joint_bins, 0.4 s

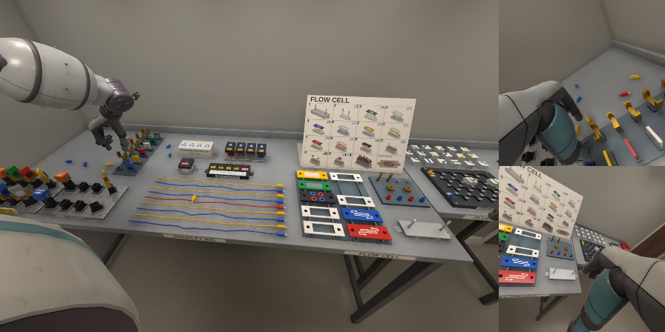R joints 77 54 -36 131 -128 100 -127, 629 -230 222, 0 0 -100, 100 0 0, 119, tips 21 -14 152, 30 130 154, 6 130 155. L joints 27 112 -36 93 78 -75 124, 416 883 103, 0 0 -100, 51 -86 0, 30, tips 21 -23 153, 22 -93 155, 9 -55 93. Torso joints 454. Base. Head 36 40. Camera 198 50 560, 62 45 -64, 59 -81 0

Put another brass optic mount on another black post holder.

128 128 128 128 128 128 128 255 128 128 128 128 128 128 128 128 128 122 119 140 117 128 118 129 64 128 128 128 128 128 128 128 128 128 128 128 128 128 128 128
